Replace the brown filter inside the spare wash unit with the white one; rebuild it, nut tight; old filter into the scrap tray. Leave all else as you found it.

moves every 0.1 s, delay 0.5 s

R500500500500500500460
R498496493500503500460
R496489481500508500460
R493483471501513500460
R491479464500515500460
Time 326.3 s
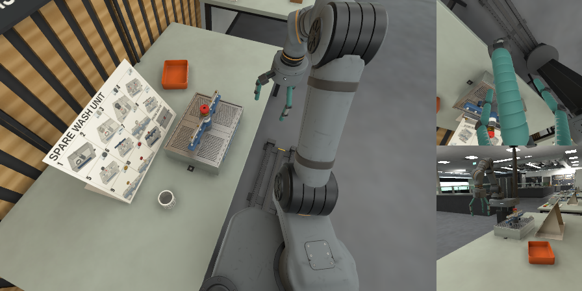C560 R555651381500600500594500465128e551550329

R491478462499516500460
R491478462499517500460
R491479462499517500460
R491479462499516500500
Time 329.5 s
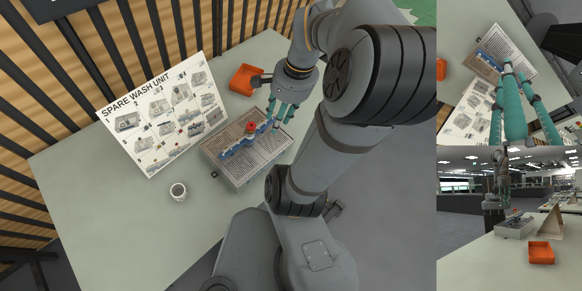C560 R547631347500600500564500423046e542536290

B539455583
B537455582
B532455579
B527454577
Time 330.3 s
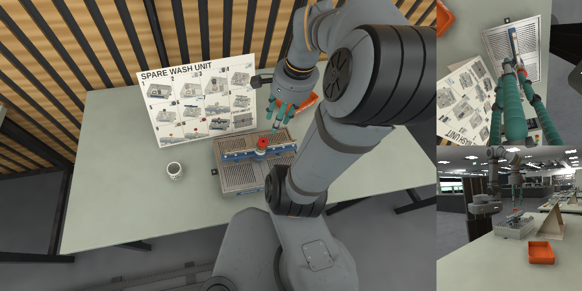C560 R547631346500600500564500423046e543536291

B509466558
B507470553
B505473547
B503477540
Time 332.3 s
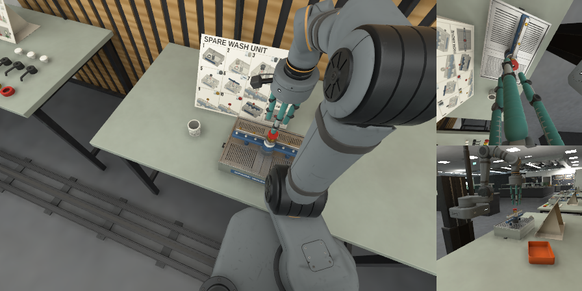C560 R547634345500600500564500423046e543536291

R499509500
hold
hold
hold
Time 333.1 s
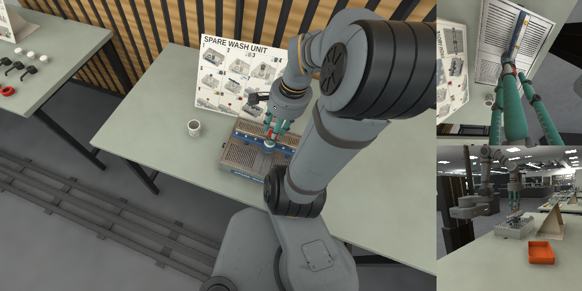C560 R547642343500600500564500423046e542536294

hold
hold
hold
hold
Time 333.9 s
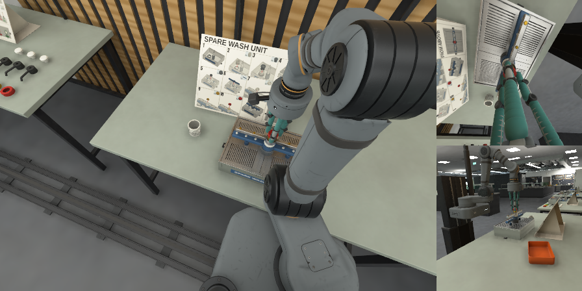C560 R547642343500600500564500423029e543536294

R501500501500454500500
R501500501500449500500
R500500501500446500500
R500500501500445500500
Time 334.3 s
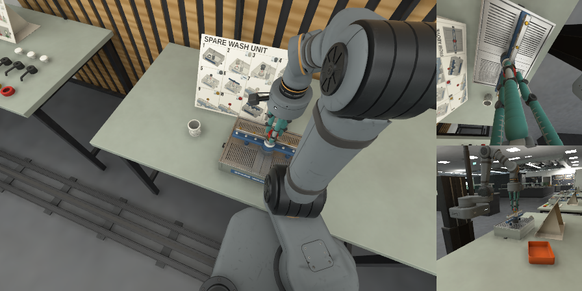C560 R547642343500600500571500429029e543536294

R500500501500446500500
R500500500500446500500
R500500500500447500500
R500500500500447500500
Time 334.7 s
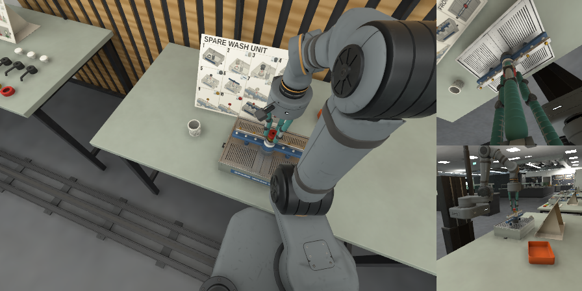C560 R547642343500600500600500495029e547536294

R500500500500447500500
R500500500500446500500
R500500500500446500500
R500500500500447500500
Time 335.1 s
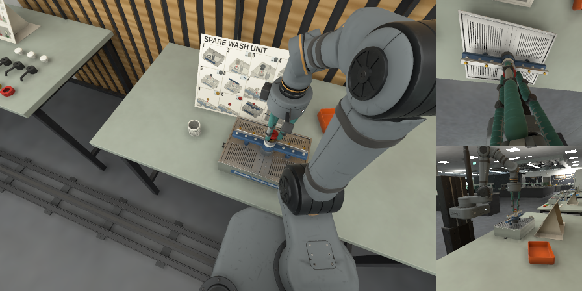C560 R547642343500600500572500569029e552536294

R500500499500446500500
R500500499501446500500
R500500499501452500500
R500500499500460500500
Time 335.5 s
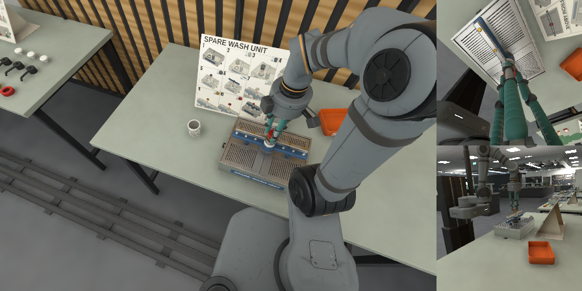C560 R547642343500600500499500600029e556536295

R500500499500473500500
R500500499500488500500
hold
hold
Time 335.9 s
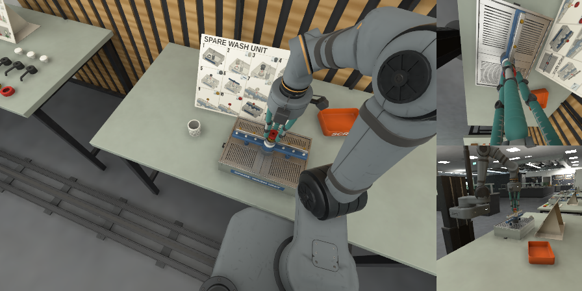C560 R547642343500600500424500565029e560536295

R500500499500503500513
R500500499500508500500
R500500499500524500500e493499497
R501500501501540500500
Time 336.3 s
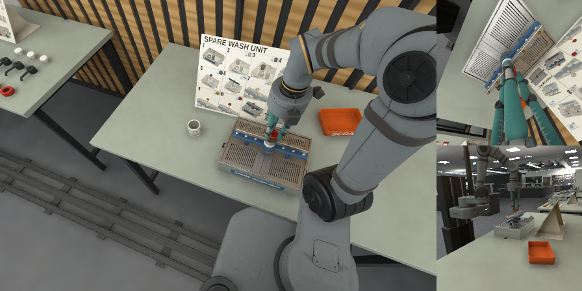C560 R547642343500600500414500551029e561537295

R500500501500549500500
R500500500500552500500
R500500500500553500500
R500500500500554500500
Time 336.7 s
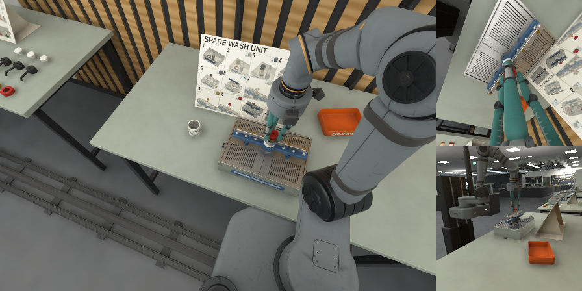C560 R547642343500600500423500564040e560536295

R500500500499554500500
R500500500499553500500
R500500500500553500500
R500500499500553499500
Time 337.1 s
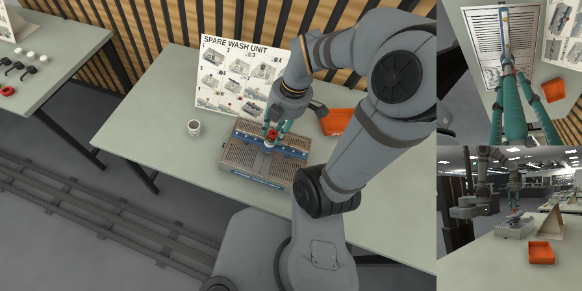C560 R547642343500600500500500600042e556536294

R500500499500553499500
R500500500500553500500
R500500501500553500500
R500500501500553500500
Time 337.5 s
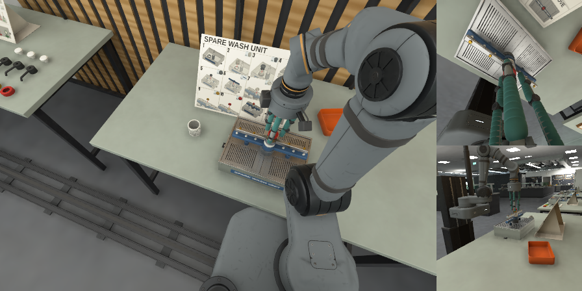C560 R547642343500600500572500569042e552536294

R500500500500553500500
R500500499500553500500
R500499500500553499500
R500499500500554499500
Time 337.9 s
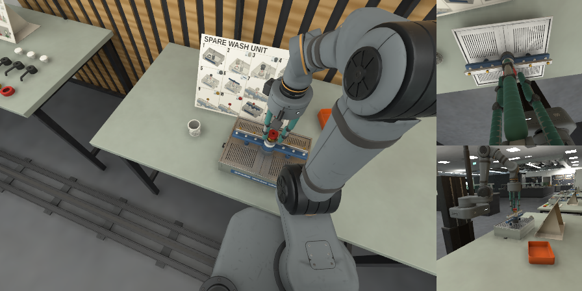C560 R547642343500600499600500506042e548536294

R500500500501552500500
R500500500501552500500
R500500500500553500500
R500500500500553500500
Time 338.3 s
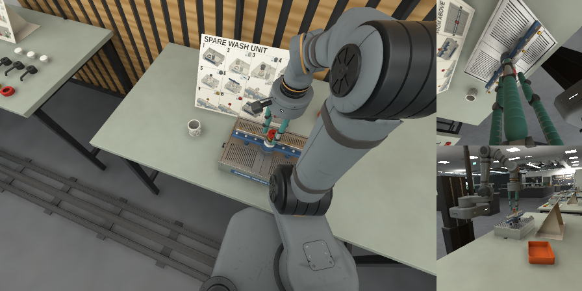C560 R547642343500600499566500425042e544536294

R500500500500553500500
R500500500500553499500
R500500500500554499500
R500500500500554500500
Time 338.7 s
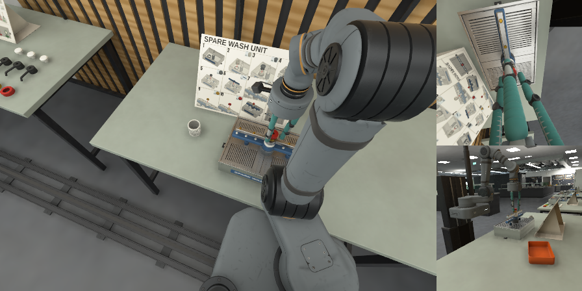C560 R547642343499600500502500400042e540536294

R500500500500553500500
R500500500500551500500
R500500500500544500500
R500500500500533500500
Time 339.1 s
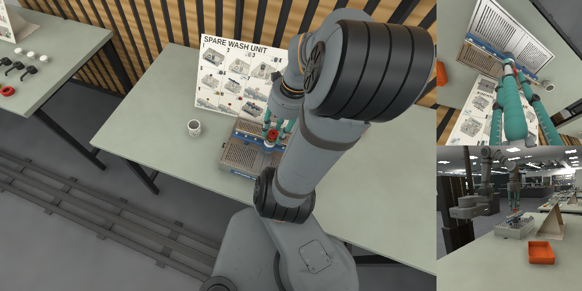C560 R547642343500600500422500438042e537537294

R500500500500519500500
hold
hold
R500500500500497499460
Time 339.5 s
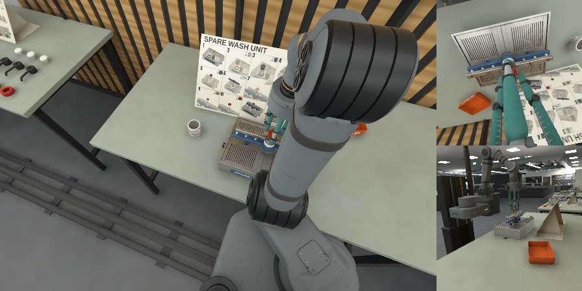C560 R547642343499600500400499503042e535537294

R500500500500492499460
R500500500500477500460
R500500500500461500500
R500500500499452500500
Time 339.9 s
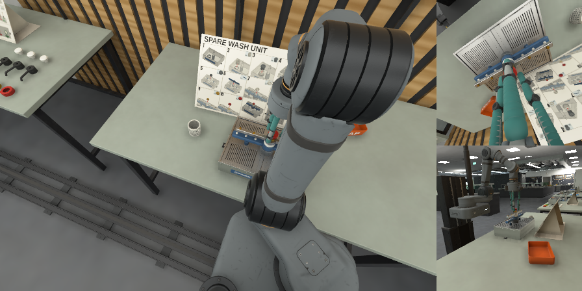C560 R547642343499600500401499514042e534537294

R500500500499448500500
R500500499500447500500
R501500499500447500500
R501500499500448500500
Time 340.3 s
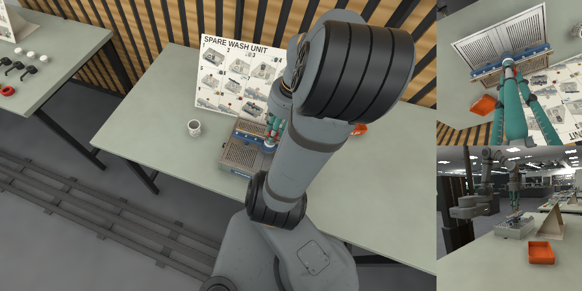C560 R546642343500600500404500472030e535537294

R501500499500448500500
R501500499500448500500
R501500499500448500500
R501500499500448500500e504500500
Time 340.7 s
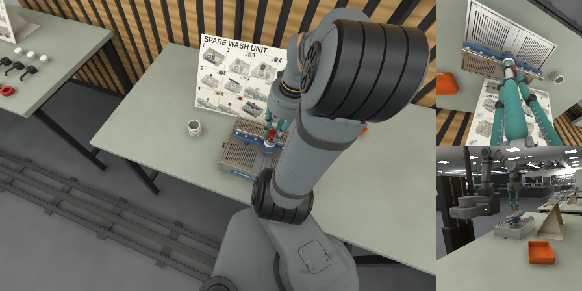C560 R547642343500600500444500417029e538537294

R501500499500448500500
R501500500500447499500
R501500500500448499500
R501500500500447499500
